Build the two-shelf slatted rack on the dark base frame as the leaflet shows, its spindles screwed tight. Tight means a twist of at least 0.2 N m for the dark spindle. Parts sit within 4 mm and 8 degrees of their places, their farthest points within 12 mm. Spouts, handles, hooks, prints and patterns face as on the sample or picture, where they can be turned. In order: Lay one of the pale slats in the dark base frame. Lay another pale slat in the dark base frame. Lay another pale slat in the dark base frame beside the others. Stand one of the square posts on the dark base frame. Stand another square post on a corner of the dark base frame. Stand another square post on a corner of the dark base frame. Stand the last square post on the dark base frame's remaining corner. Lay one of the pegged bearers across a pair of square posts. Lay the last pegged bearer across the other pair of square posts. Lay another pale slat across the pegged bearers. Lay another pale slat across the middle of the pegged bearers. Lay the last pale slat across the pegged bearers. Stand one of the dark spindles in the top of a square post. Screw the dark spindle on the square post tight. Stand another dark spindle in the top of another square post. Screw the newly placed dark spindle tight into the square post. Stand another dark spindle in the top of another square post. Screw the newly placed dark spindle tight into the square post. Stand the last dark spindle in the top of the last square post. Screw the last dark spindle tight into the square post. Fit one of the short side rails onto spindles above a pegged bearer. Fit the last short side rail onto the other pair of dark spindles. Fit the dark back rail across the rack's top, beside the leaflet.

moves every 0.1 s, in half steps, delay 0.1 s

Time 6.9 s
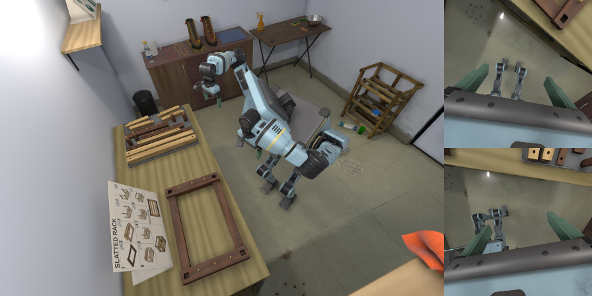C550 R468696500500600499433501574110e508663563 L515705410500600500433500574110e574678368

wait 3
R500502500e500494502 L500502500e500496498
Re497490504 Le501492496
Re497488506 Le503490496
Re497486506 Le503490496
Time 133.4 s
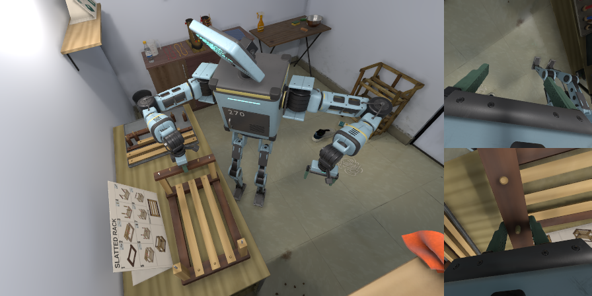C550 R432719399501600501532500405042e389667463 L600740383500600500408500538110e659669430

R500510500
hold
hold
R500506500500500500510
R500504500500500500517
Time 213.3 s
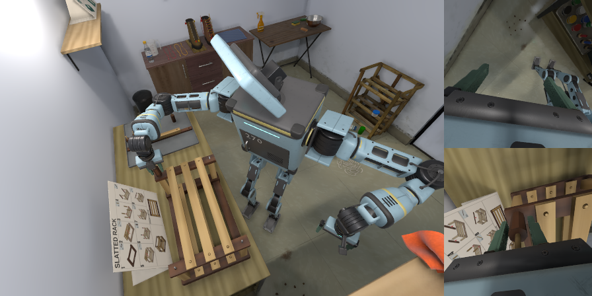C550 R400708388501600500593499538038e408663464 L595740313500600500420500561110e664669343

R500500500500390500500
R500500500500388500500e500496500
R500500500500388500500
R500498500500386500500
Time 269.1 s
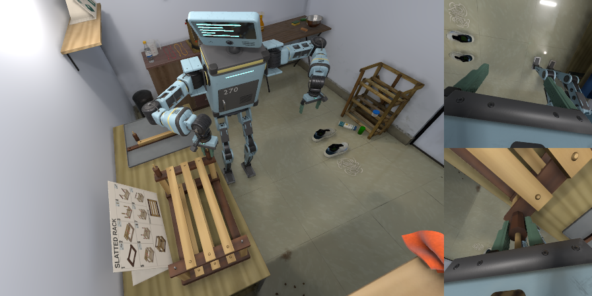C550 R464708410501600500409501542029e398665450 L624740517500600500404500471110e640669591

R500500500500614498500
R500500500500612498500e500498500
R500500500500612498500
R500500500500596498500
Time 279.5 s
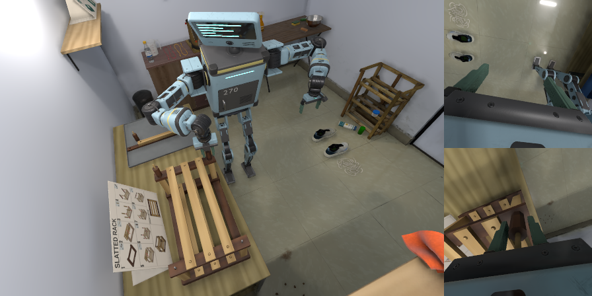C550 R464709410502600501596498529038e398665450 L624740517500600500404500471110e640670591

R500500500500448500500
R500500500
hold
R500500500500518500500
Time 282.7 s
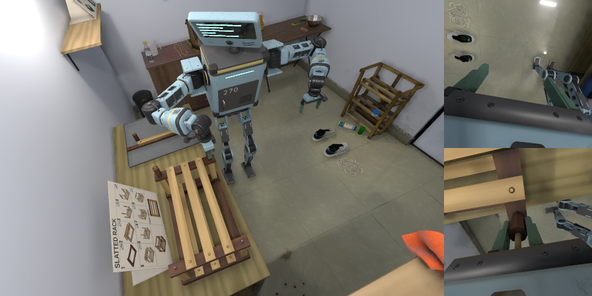C550 R464709410501600501464499593029e398664450 L624740517500600500404500471110e640669591

R500500500500500500500
hold
hold
hold
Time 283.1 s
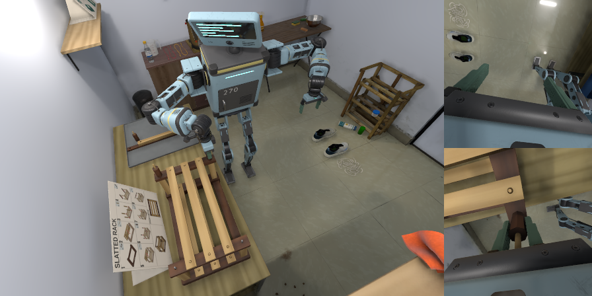C550 R464709410501600501467499594029e398664450 L624740517500600500404500471110e640669591

hold
R500500500500496500510
R500500500500498500513
hold
R500496500
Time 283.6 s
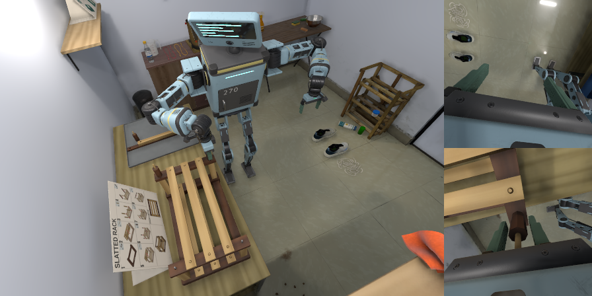C550 R464709410501600501466500594042e398664450 L624740517500600500404500471110e640669591

R500470500
R500442500
R500420502
R493418503500498500500
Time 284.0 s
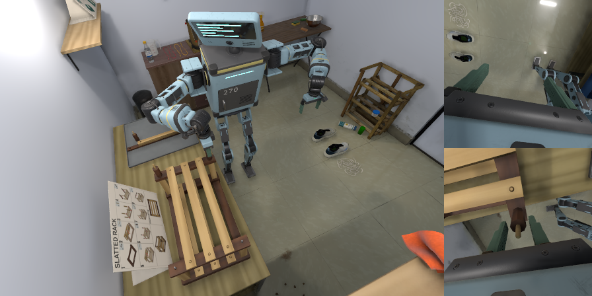C550 R464700410501600501466500594042e399662450 L624740517500600500404500471110e640669591

R469438513500494500500
R441466525500492500500
R409490538500488500500
R385502548500484500504e411504575
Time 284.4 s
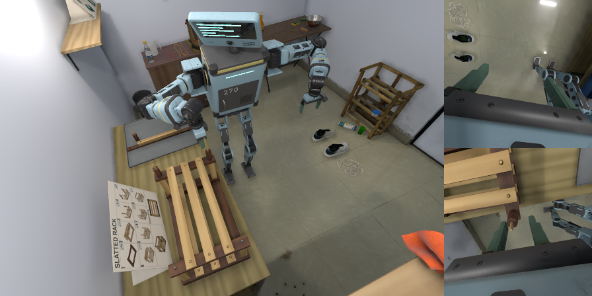C550 R455689414501600500462500592042e395658453 L624740517500600500404500471110e640669591

R378510553502482500500
R378510553502482500500
R380514554502480502500
R382516556500480502500
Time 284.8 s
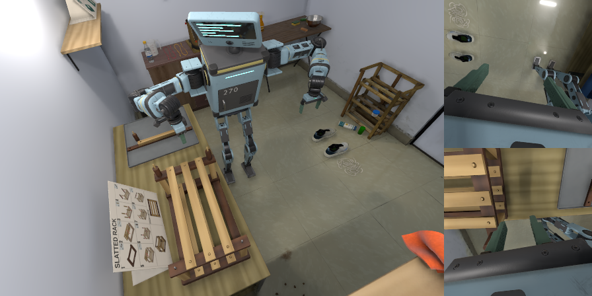C550 R425691427501600501448500585046e372661477 L624740517500600500404500471110e640669591

R383522558500482500500
R383524560500482500500
R385526560502480500500
R387528561502480500500e475514618
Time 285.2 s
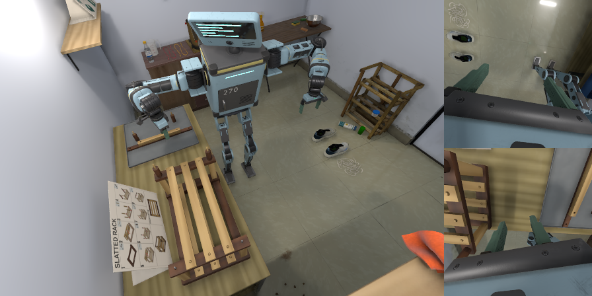C550 R403695439501600500438501578046e363662497 L624740517500600500404500471110e640669591

R389532563500480500500e485514617
R390538565500480500500e496496615
R394542568502480502500e503490608
R396542566500480502500e509500597
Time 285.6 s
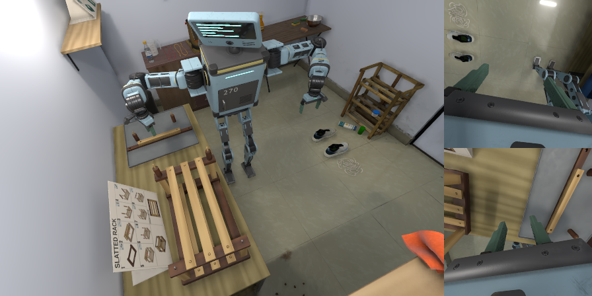C550 R379703453501600501427500568046e360664523 L624740517500600500404500471110e640669591

R398544567500480500500e514506591
R400550569500480500500e518508580
R403554572500480500500e519510570
R405556572500480502500e519512560
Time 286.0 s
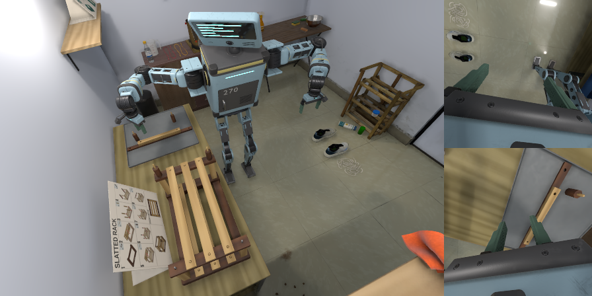C550 R356713468501600500417501556046e363664543 L624740517500600500404500471110e640670591

R409560574500480502500e520514554
R413562575500480500500e517516543
R415568575500480500500e517518535
R417568574500480502500e514518527
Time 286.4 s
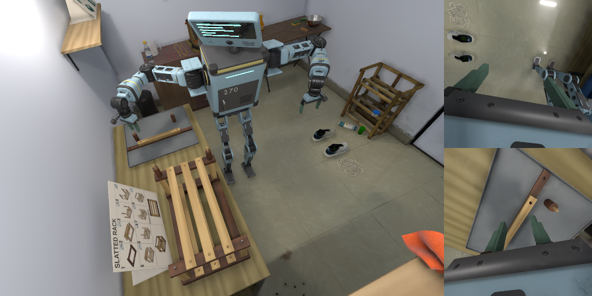C550 R334728487501600500409501542046e368668556 L624740517500600500404500471110e640669591

R424566571500482502500e511520520
R433558564500484502500e506520511
R450546549502486502500e505520505
R466530533e502514500
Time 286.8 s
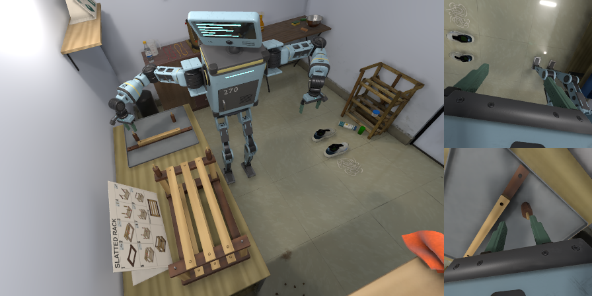C550 R321740500500600500405500532046e369672559 L624740517500600500404500471110e640669591

R483514516500496500500e500504500
hold
R500500498
hold
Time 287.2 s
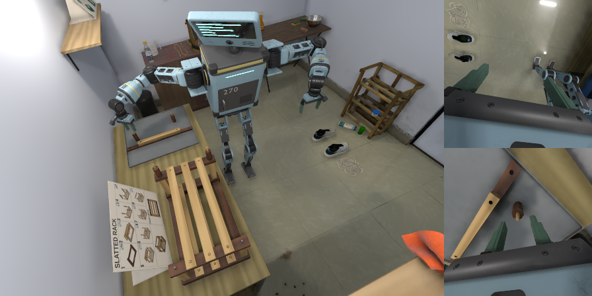C550 R318743503500600500404500529046e369674559 L624740517500600500404500471110e640669591

R500502500
R498518500500502502500
R498536500
R500548498
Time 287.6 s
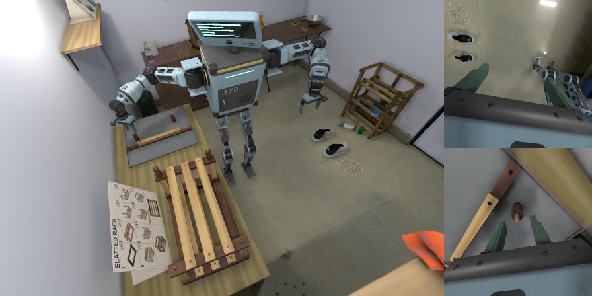C550 R318747503499600500405499530046e369675558 L624740517500600500404500471110e640669591

R500552498
R500552500
R500550500502500500490
R500542498
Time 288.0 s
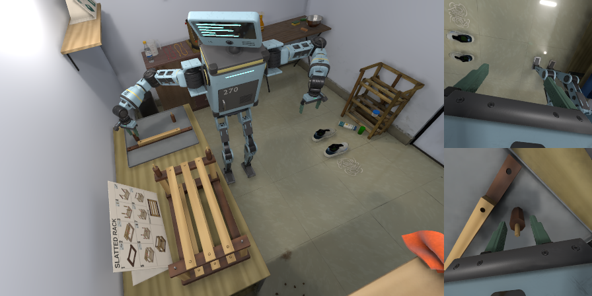C550 R318757503499600500405499530043e369679556 L624740517500600500404500471110e640669591

R500530498
R500516500
hold
hold
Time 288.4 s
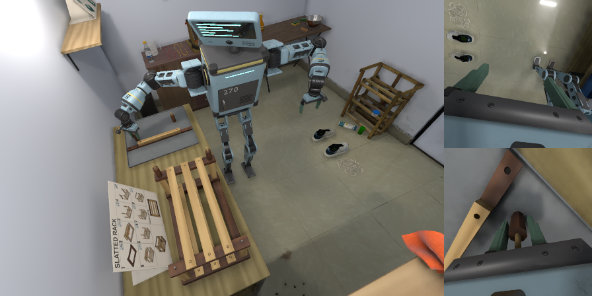C550 R318762503499600501405499530036e369682554 L624740517500600500404500471110e640669591

R500498502500500502464
hold
R500500500
hold
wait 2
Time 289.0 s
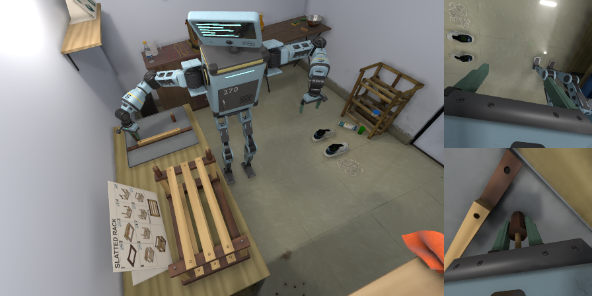C550 R318762503498600501405498530029e369681555 L624740517500600500404500471110e640669591

R502472500e503494509
R505442497500496500500
R522430477500480498500
R540432454500462498500
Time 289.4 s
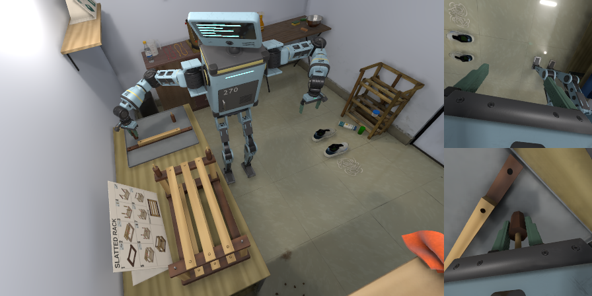C550 R320752501498600501403498524029e369677557 L624740517500600500404500471110e640670591

R555436436500450500500
R562438427500442500500e490476486
R567440424500438498500e488482476
R567442426500438498500e485480467
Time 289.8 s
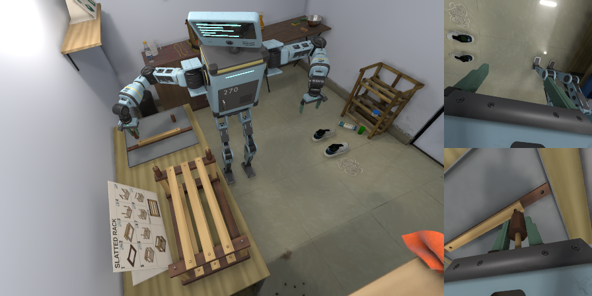C550 R333738486498600500402499482029e367671554 L624740517500600500404500471110e640669591

R569446426500438498500e485482465
R571446424500438500500e484484459
R571448426500438500500e483486453
R573448427500436498500e484490447
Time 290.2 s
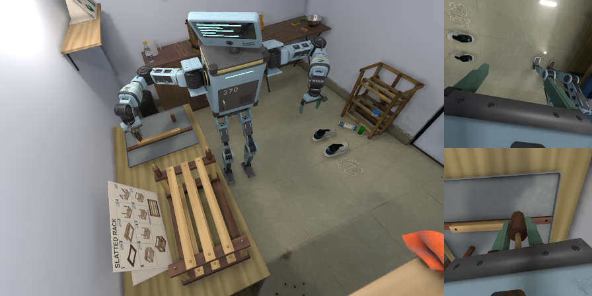C550 R346728471498600500417499444029e364668547 L624740517500600500404500471110e640670591

R575452427500438498500e485492441
R577456427500438500500e486494433
R580456428498438500500e489494429
R582458430500438500500e492494422
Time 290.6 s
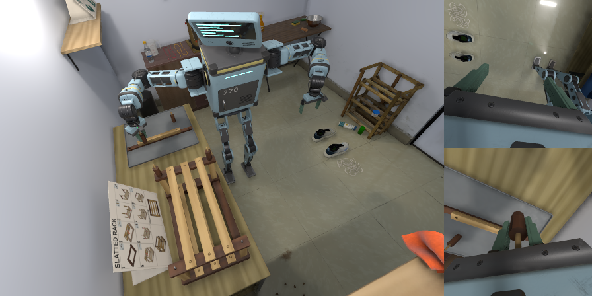C550 R365717453499600499458499409029e360666530 L624739517500600500404500471110e640669591

R582460430500438500500e496494414
R584462431500438498500e500496413
R584464431500438500500e507494408
R588470431500438500500
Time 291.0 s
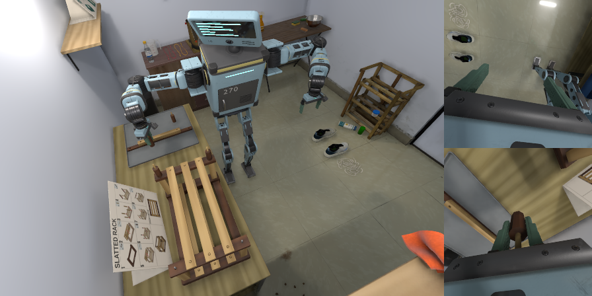C550 R383709438500600500504500400029e360665511 L624740517500600500404500471110e640669591

R590468433500438500500
R592468434498438500500
R594474434498440500500
R594476434500440500500
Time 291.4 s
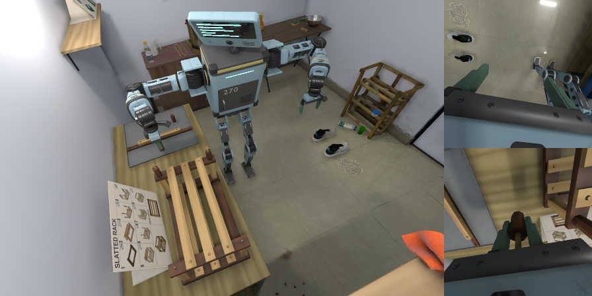C550 R400703425500600499544499410029e364663495 L624740517500600500404500471110e640669591

R596478434500438500500
R599480437500438500500
R601482437500438500500e563488413
R601484437498438500500e570482416
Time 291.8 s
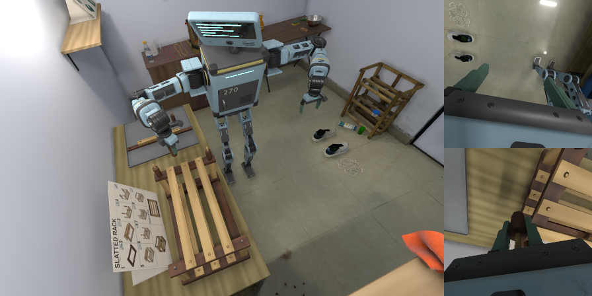C550 R424698409501600500583500444029e378661468 L624740517500600500404500471110e640669591

R603484438498438500500
R605486440500438500500
R609490441500438500500
R607492440498438500500
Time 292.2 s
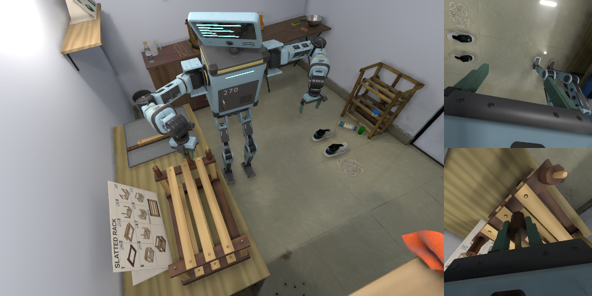C550 R447696395501600501599499488029e397658451 L624740517500600500404500471110e640670591

R600492443498442500500
R587492451498450500500
R567496464498462500500
R545496475498474500500
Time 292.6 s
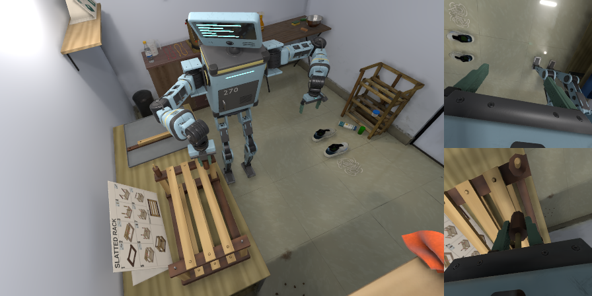C550 R467694385501600500597499526029e417656442 L624740517500600500404500471110e640670591

R520498487500486500500e525490494
hold
R498500500
hold
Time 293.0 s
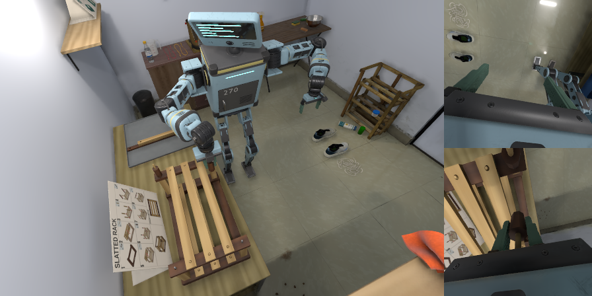C550 R469694383501600500595499532029e420655441 L624740517500600500404500471110e640670591

R500500500
B506500500
B516501500
B527502500
B538503500
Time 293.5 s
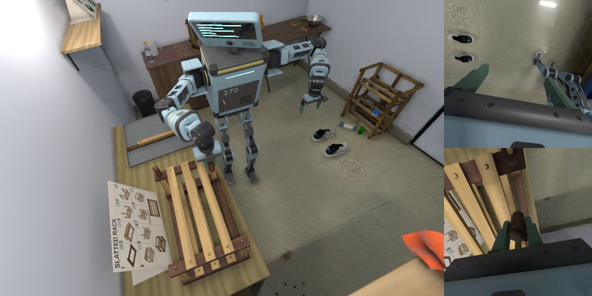C550 R470693381501600500595499532029e421655438 L625739515500600500404500471110e641670588

B548504500
B555504499
B560505499
B564505500
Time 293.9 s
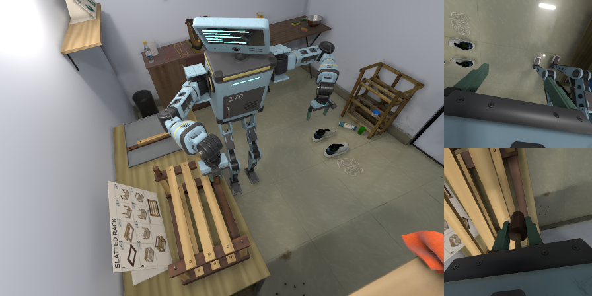C550 R477694363501600500595499532029e428655420 L632740496500600500404500471110e648670570

B565505500
B565505500
B563505499
B559504499
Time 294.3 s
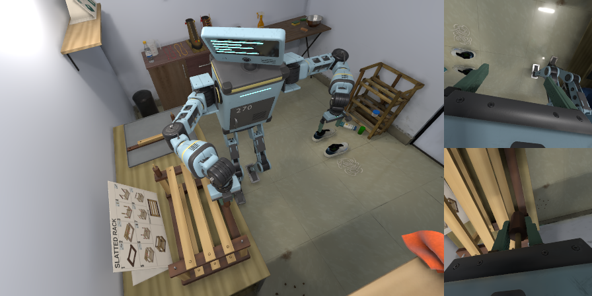C550 R488694336501600500595499531029e439655394 L643740469500600500404500471110e659670543

B552504500
B544503500
B535503500
B525502500
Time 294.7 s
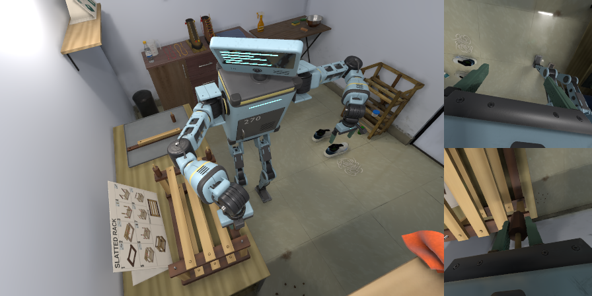C550 R496695313501600501595499531029e447655372 L652740447500600500404500471110e668670521

B514501500
hold
hold
hold
